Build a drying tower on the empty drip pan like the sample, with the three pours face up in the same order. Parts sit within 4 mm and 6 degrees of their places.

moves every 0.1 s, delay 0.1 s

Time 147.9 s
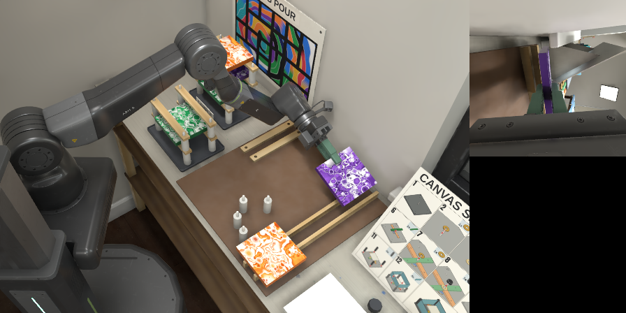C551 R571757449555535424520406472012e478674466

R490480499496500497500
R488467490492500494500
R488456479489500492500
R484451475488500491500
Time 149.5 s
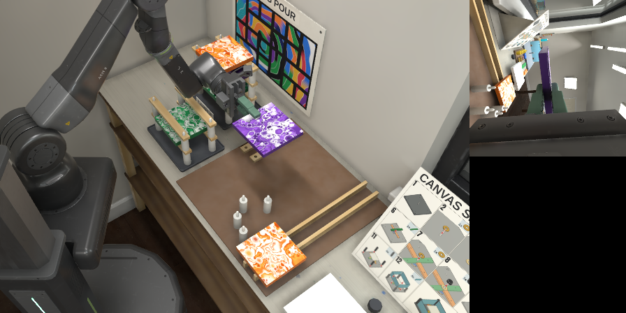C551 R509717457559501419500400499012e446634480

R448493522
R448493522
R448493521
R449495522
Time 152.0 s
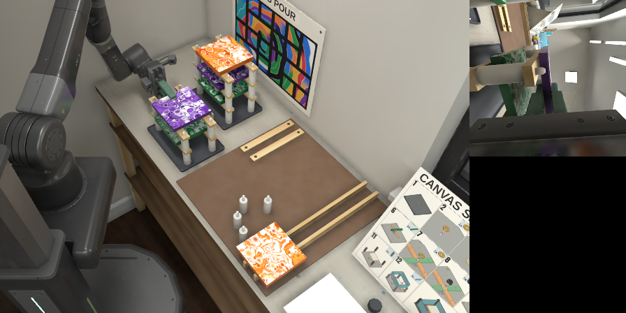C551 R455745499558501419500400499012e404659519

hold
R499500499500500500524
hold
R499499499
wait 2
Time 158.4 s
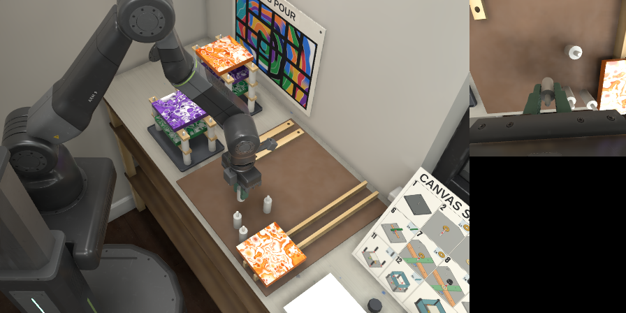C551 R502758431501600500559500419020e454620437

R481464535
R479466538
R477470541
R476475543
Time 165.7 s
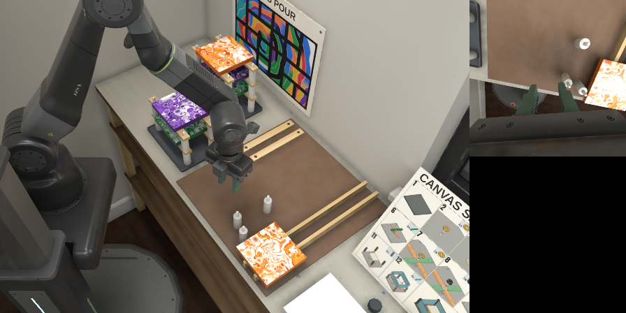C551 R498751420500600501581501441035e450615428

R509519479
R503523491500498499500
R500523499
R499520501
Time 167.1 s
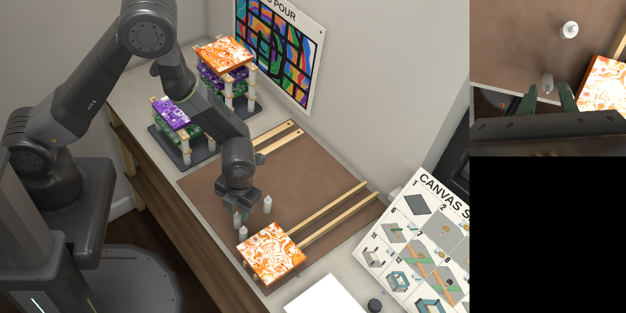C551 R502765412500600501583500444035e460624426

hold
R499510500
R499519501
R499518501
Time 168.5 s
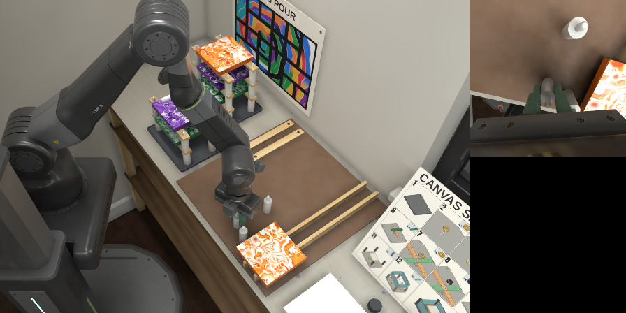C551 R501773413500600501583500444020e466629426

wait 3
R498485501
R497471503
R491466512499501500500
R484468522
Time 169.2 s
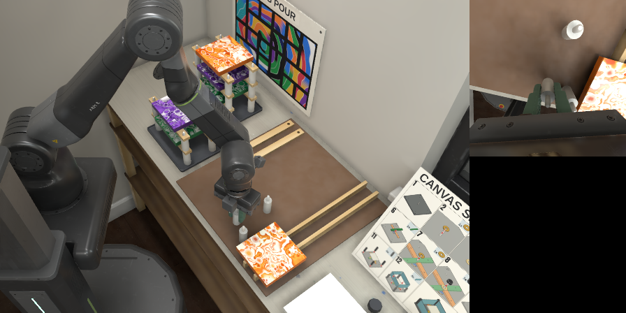C551 R501764414500600500583500444020e458622427

R479467529500502500500
R477466532
R476468534500502500500
R474471536500503501500
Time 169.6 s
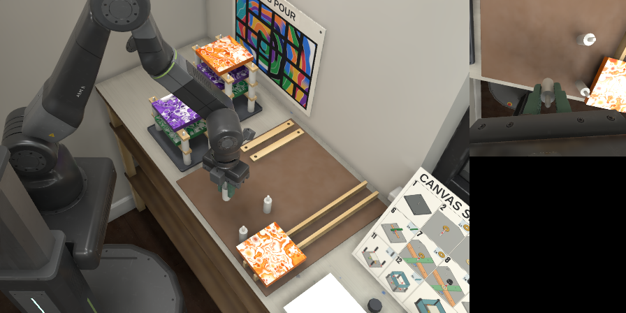C551 R492750426501600500581499442020e442610434

R473475538501503501500
R472478539501502500500
R471481540500502500500
R471484541500502501500
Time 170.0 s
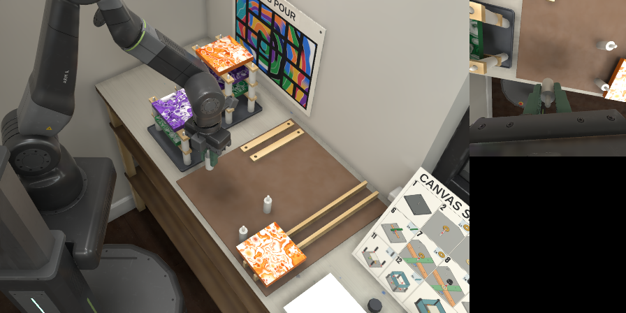C551 R480739443500600500579499439020e426603440

R471485542501502501500
R470485542501502500500
R470486542501502500500
R471487542500502500500
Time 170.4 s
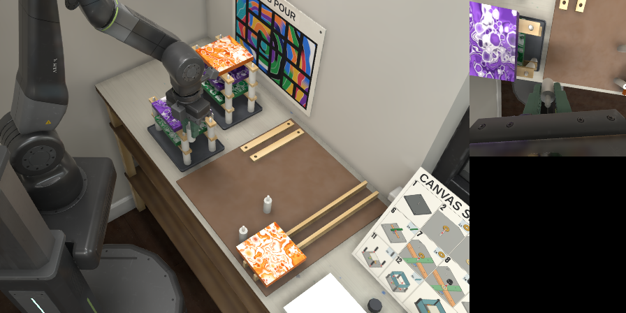C551 R467733462500600500577499436020e414599444

R471488542500502501500
R470490543501502501500
R469494543501503500500
R469496543
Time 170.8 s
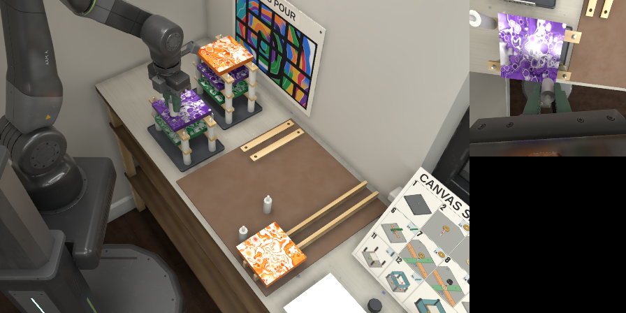C551 R454728480500600499575500434020e405598447

R470499543501502501500
R472501540501502501500
R479502531
R486502520500501500500
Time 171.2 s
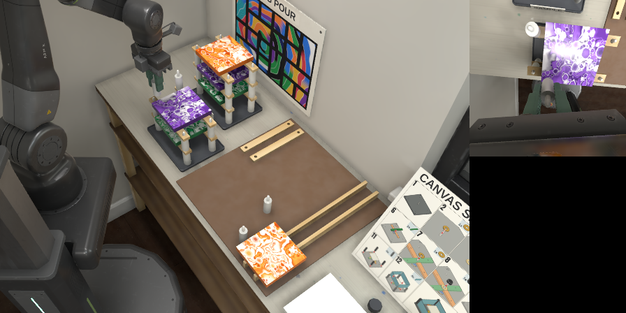C551 R441728498500600500573500431020e400599454

R493501510
hold
R500500500
hold
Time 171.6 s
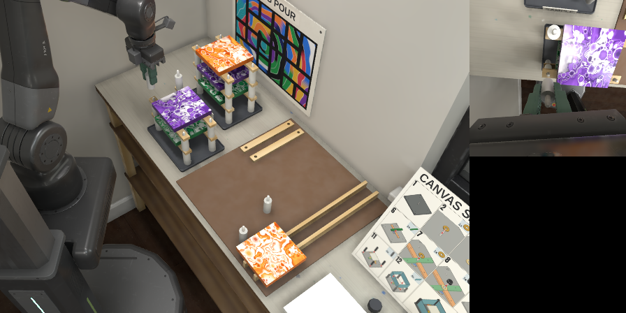C551 R439728502500600500572500431020e400599456

hold
hold
R499500498
hold
hold
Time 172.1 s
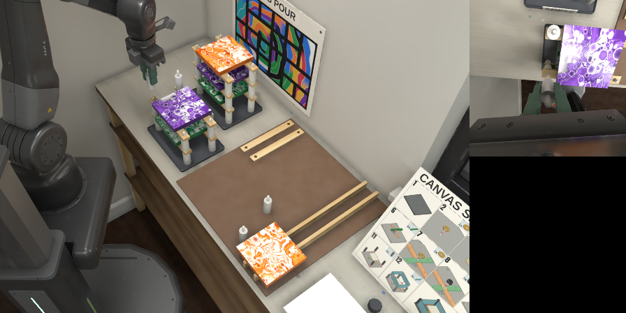C551 R439728501500600500572500431020e400599456

R500499499
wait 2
R500512499
R500524499
R500525500
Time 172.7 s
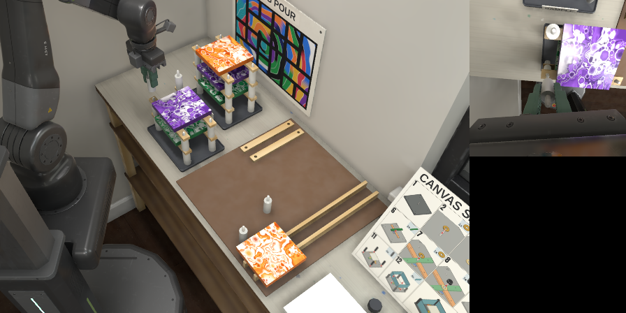C551 R439734501500600499572500431020e402601460

R499520500
R499515499
R499511499
R499506499
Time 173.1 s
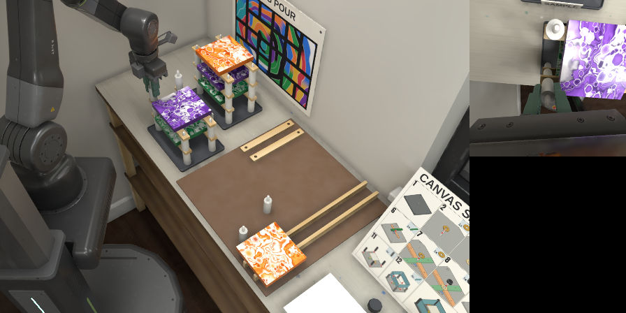C551 R439741502500600499572500431020e405604466

hold
hold
R500501499500500500515
hold
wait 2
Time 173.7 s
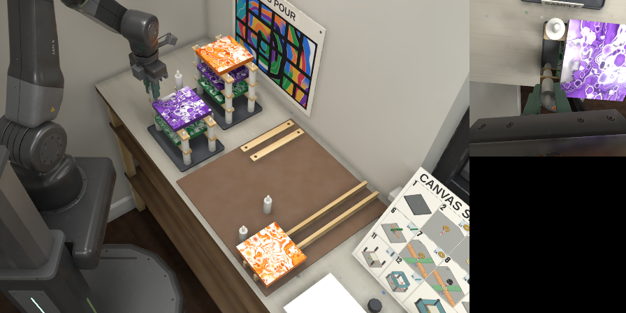C551 R439741501500600500572500431020e405604465

hold
hold
hold
hold
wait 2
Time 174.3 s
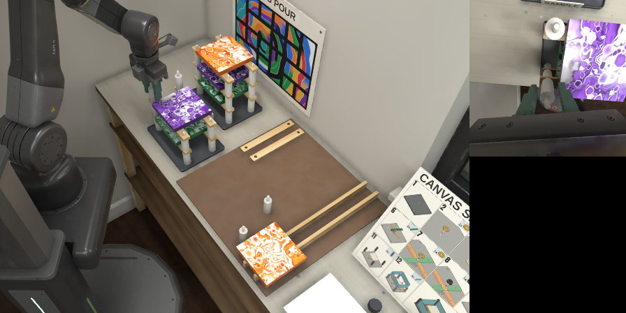C551 R439742501500600500572500431035e405605466

hold
hold
R499483499
R500465499
R501454497500501500500
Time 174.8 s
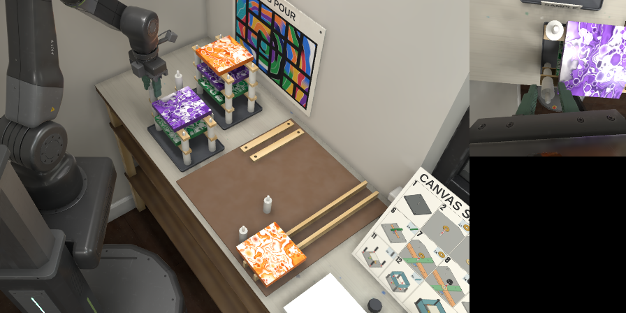C551 R439734502500600500572500431035e402601460

R504451494500502500500
R509455490500502500500
R515465485500502500500
R524484478500502500500
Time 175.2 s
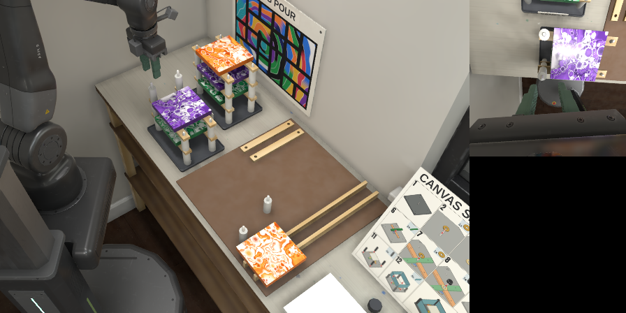C551 R444715497500600500570500429035e397596445

R530502471499502500500
R535514467499502500500
R536519466500502500500
R536520465500502500500
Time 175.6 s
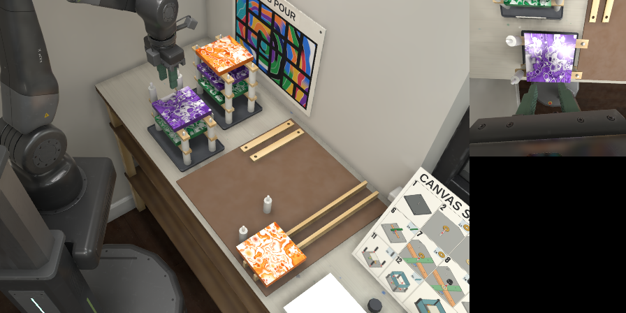C551 R458719484499600500568501426035e404597444

R536520464
R536520465499502499500
R536520465
R537520465500502499500
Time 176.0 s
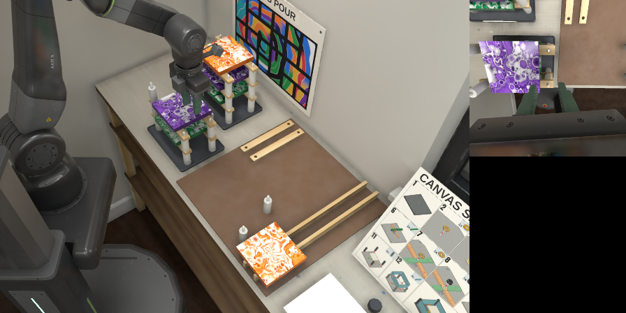C551 R475728468499600500566500425035e417601445

R537520465500502499500
R536520465500502499500
R536520466500502499500
R536520466499502499500
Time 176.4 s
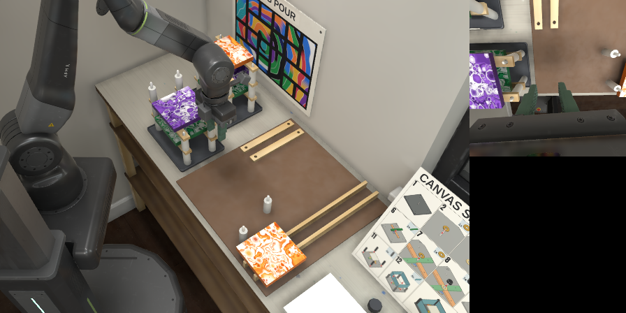C551 R491737453499600501563501423035e433607443

R536520465499502500500
R536519466500502500500
R536519466500502499500
R535521466499502499500
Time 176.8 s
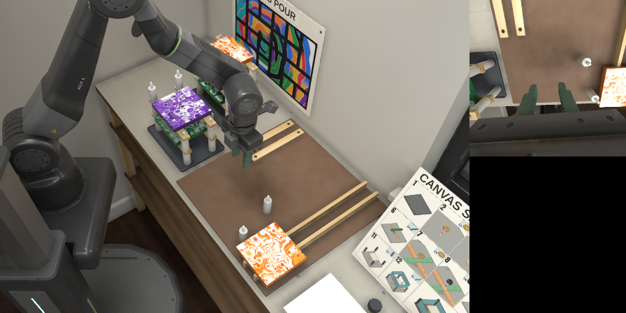C551 R508746438499600501561501421035e449616438

R534524467499502499500
R529528472
R522532479500501499500
R512529489
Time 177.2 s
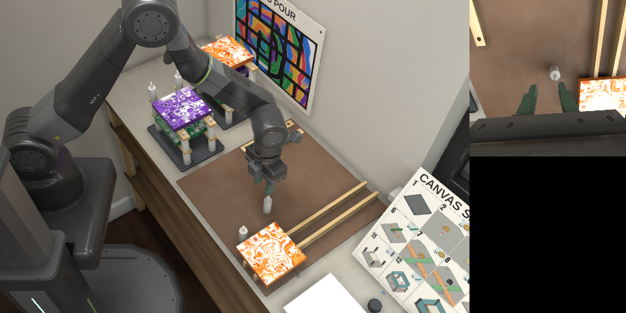C551 R521759425500600500559500419035e463627433

R503523496
R499512500
hold
hold
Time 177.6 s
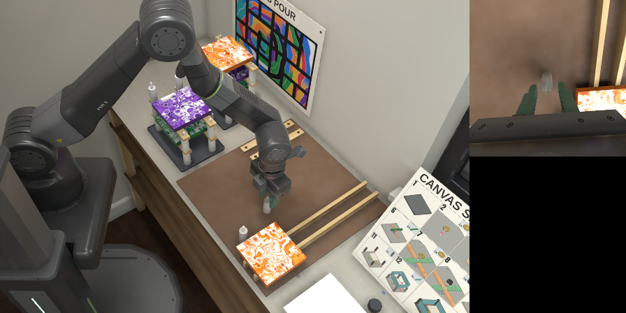C551 R522765424500600500559500419035e467632433

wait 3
R499499501
hold
R499499501
hold
hold
R499509501
R499518501
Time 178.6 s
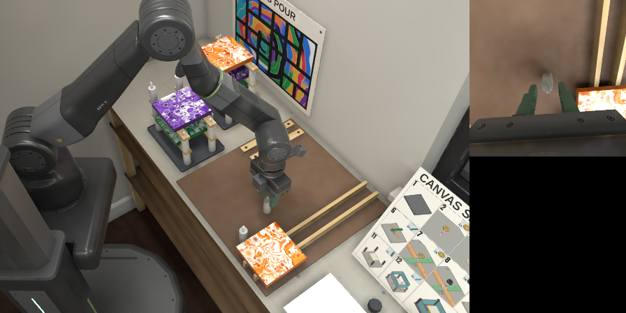C551 R522765425500600500559500419035e468633433

R499518501
R499513501
R499506500
hold
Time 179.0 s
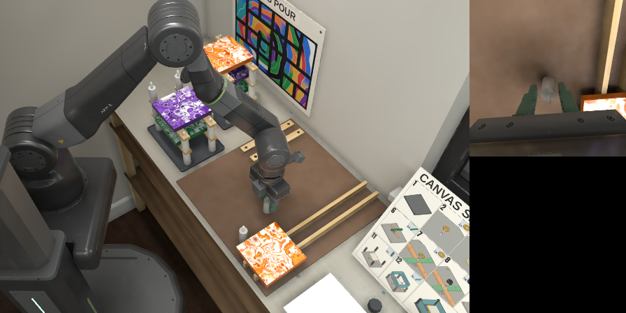C551 R522772425500600500559500419035e471637434

hold
hold
R499500501500501500465
hold
hold
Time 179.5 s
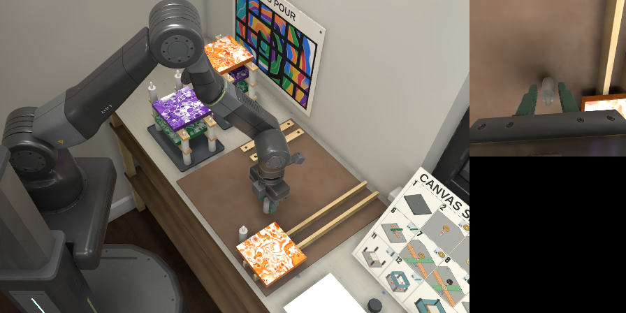C551 R522773425500600500558500419023e471637434

R499499500
hold
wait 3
R499486501
R497473503
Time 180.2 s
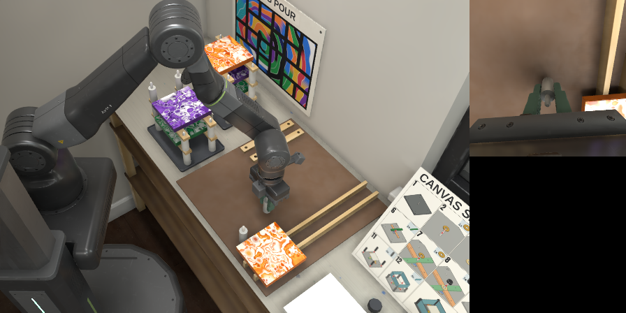C551 R522772425500600500558500419020e470635433

R491469511
R485473520
R479473528
R475472533
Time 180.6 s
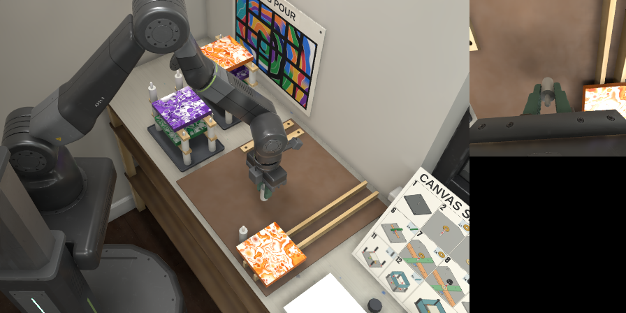C551 R517759431500600500558500419020e460625437

R474472535
R474473535
R474473535
R474473535
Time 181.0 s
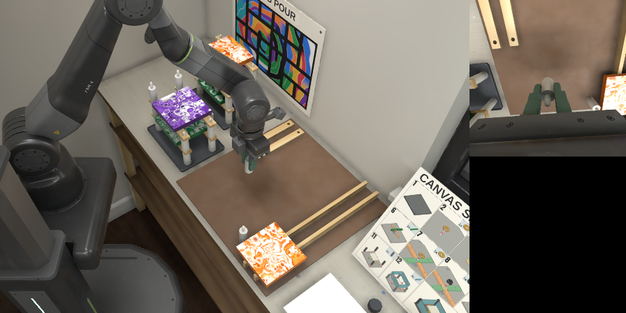C551 R506747446501600500558499419020e446615444

R474473535
R474473535
R474472535
R474473535
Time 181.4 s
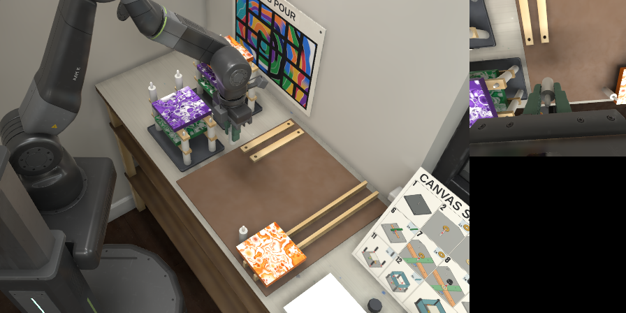C551 R495735462501600500558499419020e432607448

R474478535
R475484533
R481494526
R487502517
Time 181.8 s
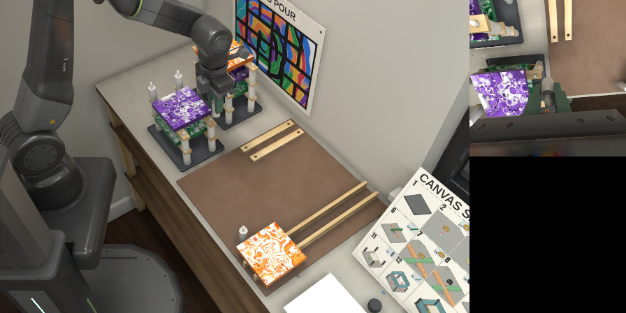C551 R484727477501600500558499419020e422604451

R493503508
hold
hold
R499500499
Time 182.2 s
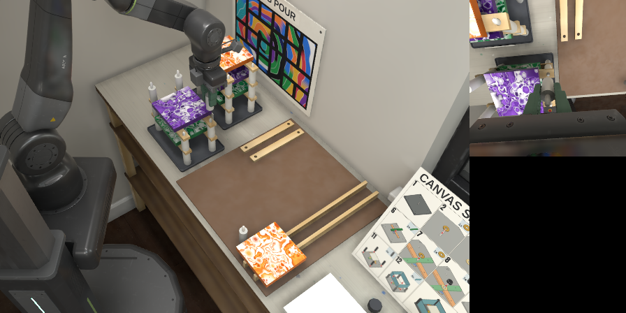C551 R482728480500600500558500419020e422604452

R499502500
R499512500
R499522499
R499524499
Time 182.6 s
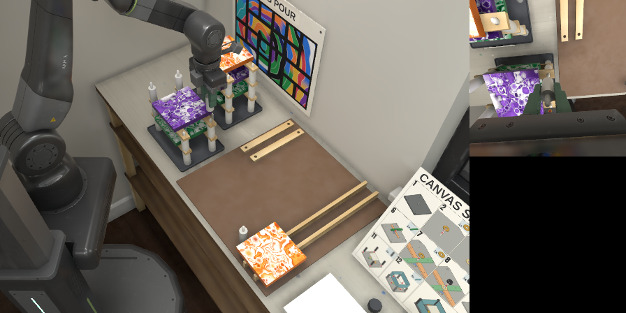C551 R482732480500600500558500419020e425606454

R499520499
R498516499
R498512499
R499506500
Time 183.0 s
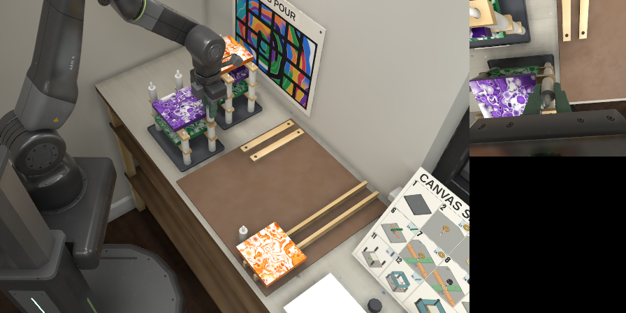C551 R482740480500600500558500419020e429609458

hold
hold
R499500500500500500515
hold
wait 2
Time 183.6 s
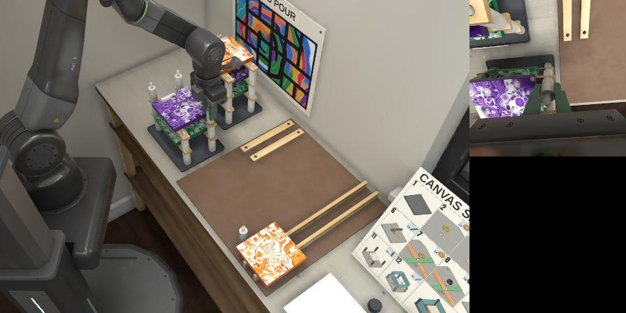C551 R482741480500600500558500419020e429609458

hold
hold
hold
hold
hold
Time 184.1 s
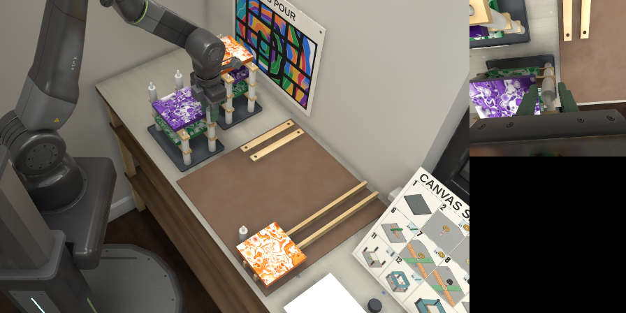C551 R482741480500600500558500419035e429609458

hold
R499499499
hold
R499500499
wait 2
R499483499
R500467499500498500500
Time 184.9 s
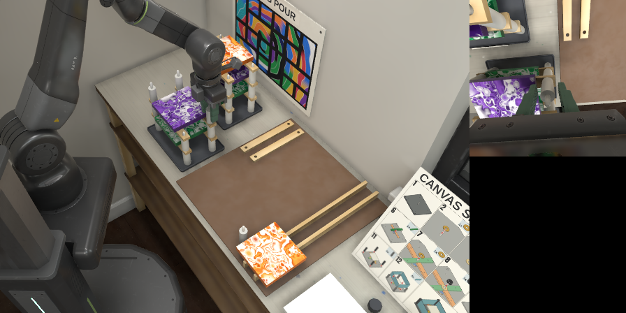C551 R482739480500600500558500419035e428608456

R500458497500493500500
R501458494500487500500
R502466489500484500500
R503478484500483500500
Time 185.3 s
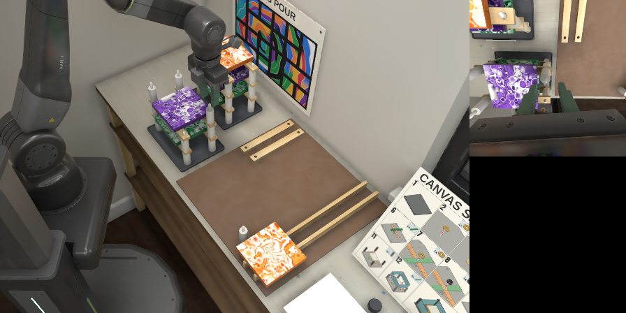C551 R483722477500600500571500430035e419602448

R506493477500482500500
R508506471500482500500
R509515467500483500500
R509518465500483500500
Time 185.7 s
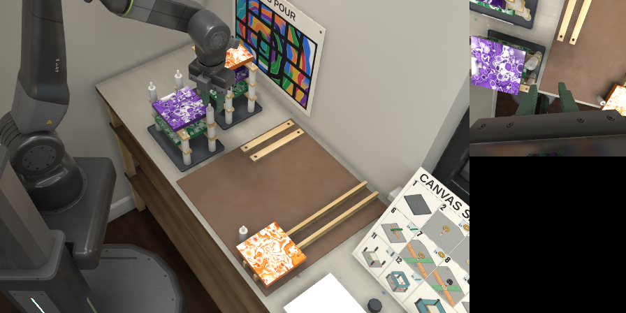C551 R486723465500600500588501452035e422602444

R509518465499482500500
R508518465499482500500
R509518465500482499500
R510518465500483499500
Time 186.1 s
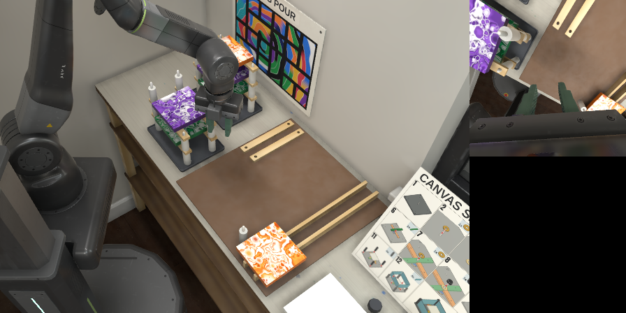C551 R491731450500600500597500477035e429604440

R509519465499483500500
R509518465499482500500
R509518465500482499500
R509518465500482499500
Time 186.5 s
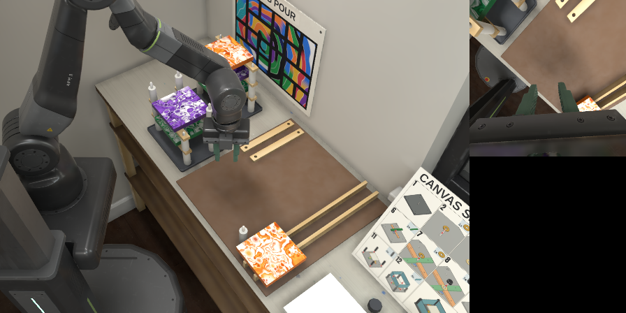C551 R495740434500600500600500504035e438608435

R509518465500482500500
R509518466500483500500
R509518466499483500500
R509518465499482499500
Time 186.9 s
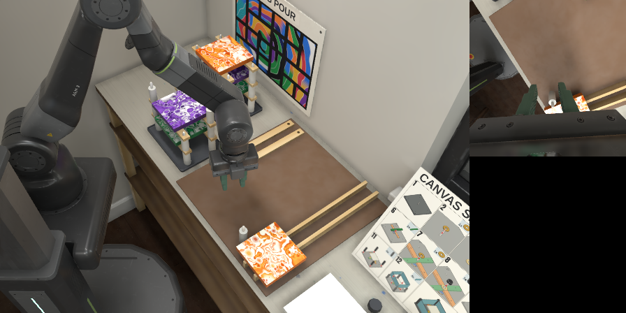C551 R500748419499600500595501531035e448613429

R509518465500482499500
R509518466500483500500
R508520471500485500500
R506521478499489499500
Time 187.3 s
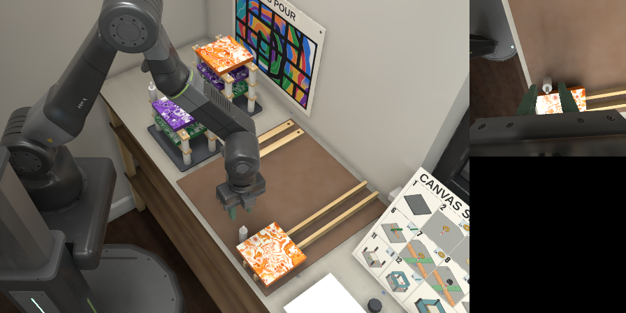C551 R504757404499600501584500554035e457620420

R503521488499494499500
R500519497
R499511501
R499503501500500500500
